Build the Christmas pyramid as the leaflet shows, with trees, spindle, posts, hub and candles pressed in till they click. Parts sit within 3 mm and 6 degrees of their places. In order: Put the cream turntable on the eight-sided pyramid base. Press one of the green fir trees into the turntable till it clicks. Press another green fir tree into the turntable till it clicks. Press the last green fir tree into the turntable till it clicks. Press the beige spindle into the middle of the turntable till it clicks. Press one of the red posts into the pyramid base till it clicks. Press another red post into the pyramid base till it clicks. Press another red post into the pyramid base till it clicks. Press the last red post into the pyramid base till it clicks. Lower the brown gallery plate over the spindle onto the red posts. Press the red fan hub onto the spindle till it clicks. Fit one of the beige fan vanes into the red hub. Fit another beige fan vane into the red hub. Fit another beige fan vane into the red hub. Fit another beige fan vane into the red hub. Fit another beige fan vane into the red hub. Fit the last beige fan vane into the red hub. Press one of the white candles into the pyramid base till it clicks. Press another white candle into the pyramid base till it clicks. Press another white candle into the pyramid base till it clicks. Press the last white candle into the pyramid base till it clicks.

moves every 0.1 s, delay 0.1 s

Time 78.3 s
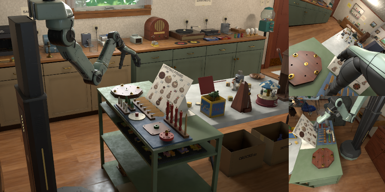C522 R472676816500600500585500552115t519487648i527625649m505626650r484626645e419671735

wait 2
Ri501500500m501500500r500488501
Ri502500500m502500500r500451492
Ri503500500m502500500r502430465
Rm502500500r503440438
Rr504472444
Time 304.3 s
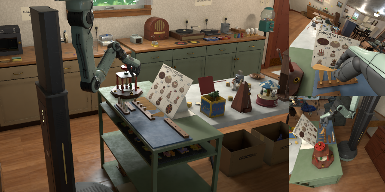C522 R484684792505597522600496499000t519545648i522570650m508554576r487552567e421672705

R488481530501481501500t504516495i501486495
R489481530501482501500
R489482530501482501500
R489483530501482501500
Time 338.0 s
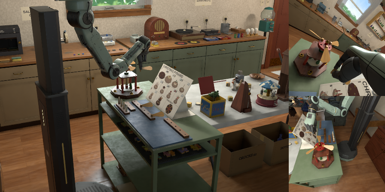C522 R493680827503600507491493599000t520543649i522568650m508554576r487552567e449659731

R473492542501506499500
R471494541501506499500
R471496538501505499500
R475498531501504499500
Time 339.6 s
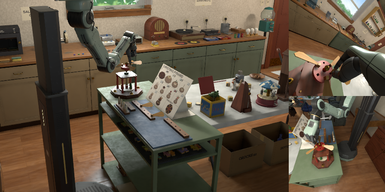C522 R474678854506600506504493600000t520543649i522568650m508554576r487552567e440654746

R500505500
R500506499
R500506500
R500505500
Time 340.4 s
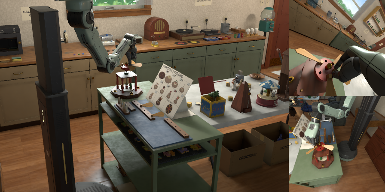C522 R474683854506600506503494600000t520543649i522568650m508554576r487552567e440654746

Rt503514496i502488496
Rt501505499i501495499
Rt500499500i500501500
hold
Rt500499500
Ri500501500
Rt500498500i499502500
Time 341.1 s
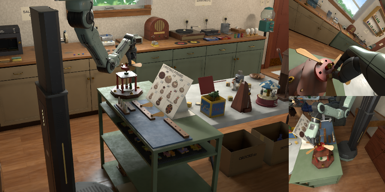C522 R474683853506600506503494600002t519540649i522570650m508554576r487552567e440654745

Rt500495500i499506500m500500502r500499503
Rm500498507r500498507
Rt500498500m500499505r500497508
R500499500m500499508r500498508
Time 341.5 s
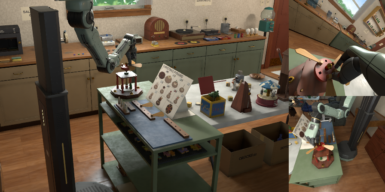C522 R474683854506600506503494600008t519536649i521575650m508553581r487550572e440654745

R500494500m500500506r500499505
R500487499m500500506r500500503
R502479495499499500500t500498500i499502500r500500502
R504475488499497501500m500500502
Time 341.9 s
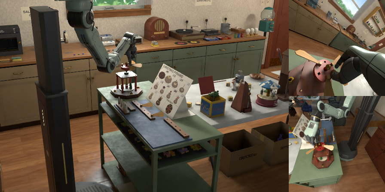C522 R474679853506600506503494600008t519537649i521576650m508552588r487548579e440654746

R508477474499494502500
R513483459499492504500m500500501
R515494451499491505500
R515506449499490505500
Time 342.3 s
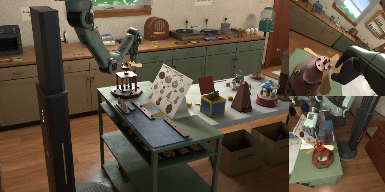C522 R478670840502600506494494600011t519535649i520578650m508552589r487548580e444655743

R514517451498491505500
R514523453498492505500
R514528455499493505500
R513531456499494505500
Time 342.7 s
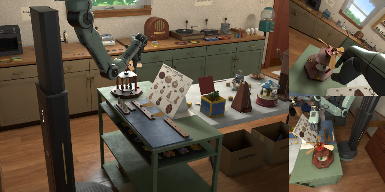C522 R484678819495600505481494598011t519535649i520578650m508552589r487548580e447660731

R512533458499495505500
R512534459499495505500
R511535460498495504500
R511535461498495504500
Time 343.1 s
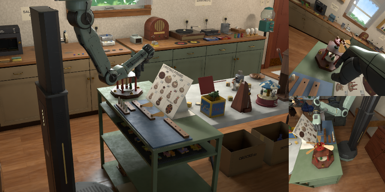C522 R489692801488599504474493596011t519535649i520578650m508552589r487548580e447664719

R511535461499495504500
R511536461499496503500
R511537462499496503500
R510537464498496503500
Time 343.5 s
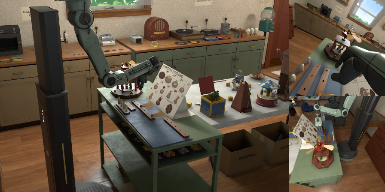C522 R494708784482598501468493594011t519535649i520578650m508552589r487548580e446666712

R508537470498496503500
R506536478499497502500
R503529488499498500500
R501519495
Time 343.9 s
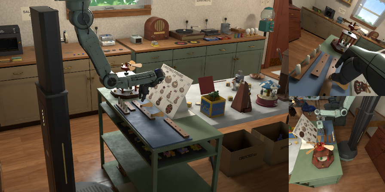C522 R497722772478597499463492593011t519535649i520578650m508552589r487548580e449666709

R500509499
hold
hold
R500499500500500500500
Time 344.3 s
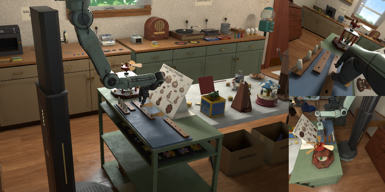C522 R498728771478598499463493593011t519535649i520578650m508552589r487548580e449666709

hold
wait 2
R500506501
R500511501t500503500i500498500
R500513500t500506500i501494500
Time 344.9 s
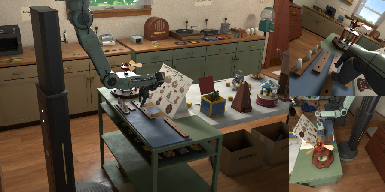C522 R498729771478598498463493593011t519535649i520578650m508552589r487548580e449665709

R500512500t500506500
R500507500t500506500i501494500
Rt500506500i500494500
Rt500503500i500495500
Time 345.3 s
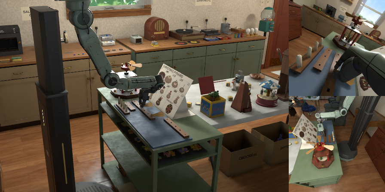C522 R498733771478598498463493593002t519541649i521572650m508552589r487548580e450665709

Rt500502499i500497499
Rt500508497i501493497m500500499r500500499
R500499500t501515495i502488495m500500496r500500496
R500494500t502519494i503484494
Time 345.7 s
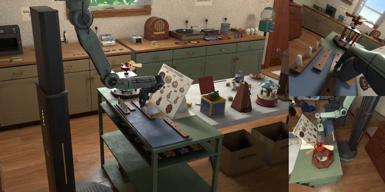C522 R498733771478598498463493593000t519542649i522569650m508553589r487548579e450665709

R500489500m500500496r500500496
R500487500m500500496r500500497
R500488500m500500496r500500497
R500493500m500500496r500500497
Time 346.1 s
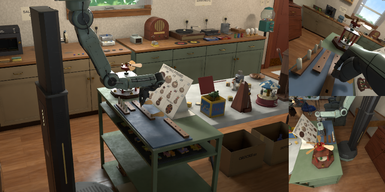C522 R498729771479598499463493593000t519543649i522569650m508553584r487548575e449665709

Rm500500496r500501497
hold
Rm500500497r500501497
R500499500m500501497r500501497
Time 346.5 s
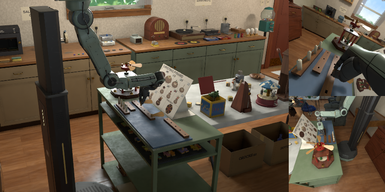C522 R498728771478598499463493593000t519543649i522569650m508553579r487549571e449666709

R499495501500502500500
R497490503500505500500
R495484506500510500500t503517494r500502499
R493478509500514500500
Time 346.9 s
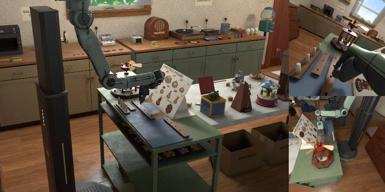C522 R497724772478598500468493594000t519543649i522569650m508554576r487550568e448666708

R491474512500517499500
R491473514500518499500
R490474515500518500500
R490475516501519500500
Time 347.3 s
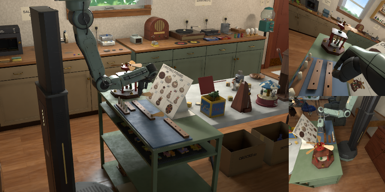C522 R493713778480598505493494600000t519544649i522569650m508554576r487552567e438669705

R490476517501519499500
R490477518500519499500
R490477519500519500500
R490478519500519500500
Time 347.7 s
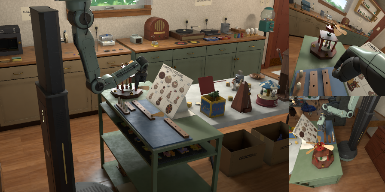C522 R489702786483598510522494597000t519544649i522569650m508554576r487552567e429671702

R490480520500518499500
R490481520500518499500
R490481521501519499500
R490483521501519499500
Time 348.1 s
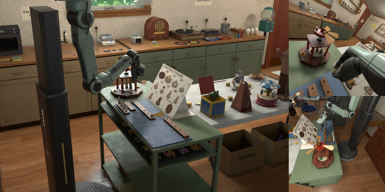C522 R485693794488598514549494587000t519544649i522569650m508554576r487552567e425672702

R490484521500519500500
R490485521500519500500
R490485522500518500500
R490486522500518500500
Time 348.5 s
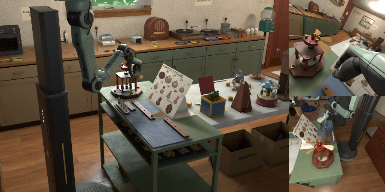C522 R480686804493598517572493569000t519544649i522569650m508554576r487552567e424672705

R490488522499519499500
R490489522499519499500t504517494m500500499
R490489523500519500500
R490491522500518500500
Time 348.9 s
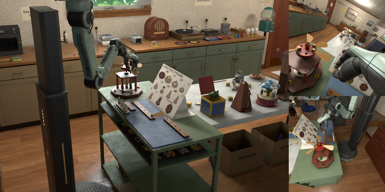C522 R476681814499598518589493546000t520544649i522569650m508554576r487552567e424670714

R491492522499518500500
R491492522499519500500
R491493522499519500500
R491494521499518500500
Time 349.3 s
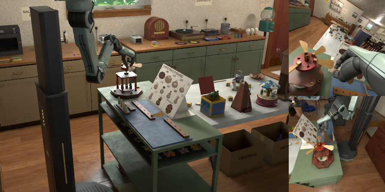C522 R472677823504598517598493518000t520544649i522569650m508554576r487552567e424666728

R491495521500518500500
R491496520500518500500
R491497520499519500500
R492497520499519500500
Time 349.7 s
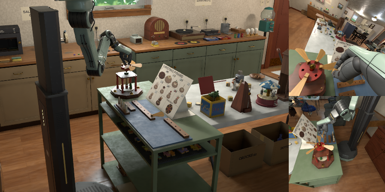C522 R468676832508598515599493490000t520544649i522569650m508554576r487552567e422659743

R492498519499518500500
R492499518500518500500
R492500518500518500500
R493501517500518500500
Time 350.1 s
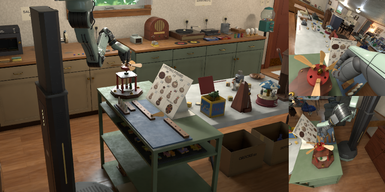C522 R464675840513598512592493462000t520544649i522569650m508554576r487552567e421649758

R494502514500515501500
R496503511500511501500
R498504506500507501500
R499505501500503500500
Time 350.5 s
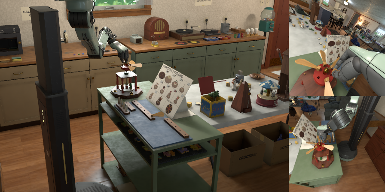C522 R462676846515599508583493444000t520544649i522569650m508554576r487552567e420638769

hold
hold
R500500500
hold
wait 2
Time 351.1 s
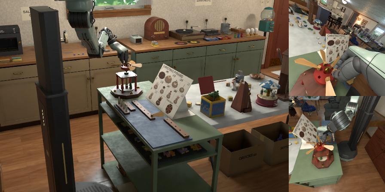C522 R462678846515599508582493443000t520544649i522569650m508554576r487552567e420636770

hold
R500502499500498501500
R500503498501496501500
R500502498
R500501499500499500500
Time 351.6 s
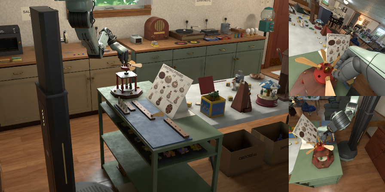C522 R462678846514599509584494445000t520544649i522569650m508554576r487552567e420638769

R500503500
R500505500
R500506500
R500505500
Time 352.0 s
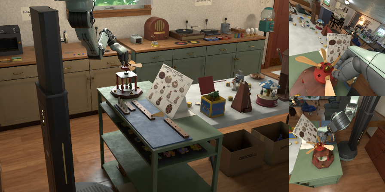C522 R462680845513599509584494446000t520544649i522569650m508554576r487552567e420639768

R500505499
R500505499
R500505500
R500503500
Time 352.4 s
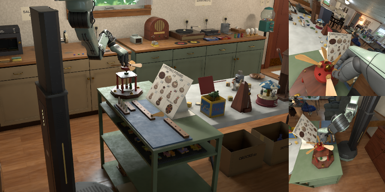C522 R462682845513599509584494446000t520544649i522569650m508554576r487552567e420639768

R500501500
hold
hold
Rt502509497i501491497
Rt500501500i500499500
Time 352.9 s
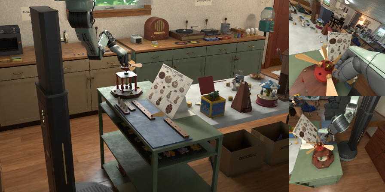C522 R462683845513599509584494446000t520544649i522569650m508554576r487552567e420639768

Rt500499500i500501500
hold
Ri500501500
Rt500499500i500501500
Rt500496500i499504500
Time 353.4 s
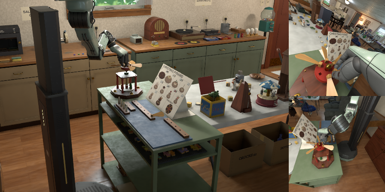C522 R462683845513599509584494446001t520541649i522571650m508554576r487552567e420639768

Rt500494500i499506500m500499506r500498505
Rt500496500i499504500m500499505r500497508
Rm500499509r500497508
R500498500r500499506
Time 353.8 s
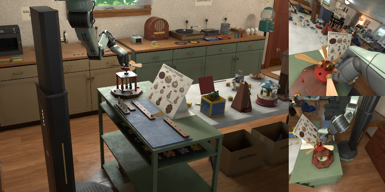C522 R462683845513599509584494446009t519536649i521576650m508553580r487549573e420639768

R500492500m500501505r500500505
R503489499500499500500t500498500i499502500m500500503r500500503
R508489498501498500500m500500503r500500502
R517491494501497499500
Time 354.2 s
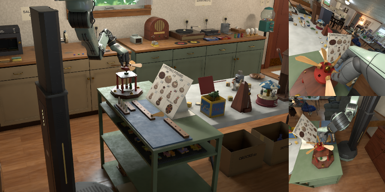C522 R463680845513599510585494447010t519535649i521577650m508553587r487549579e420639768

R530490489501496499500m500500502
R539491483502495499500
R544494478502496498500
R544499472502497498500
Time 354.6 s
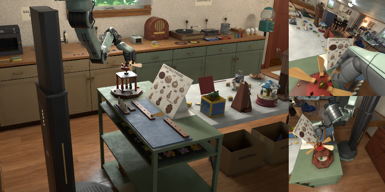C522 R477676840514598513588494452011t519535649i520578650m508552589r487549580e425644763

R541504468502499498500
R536510464501502498500
R530516462500504499500
R525520460499506499500
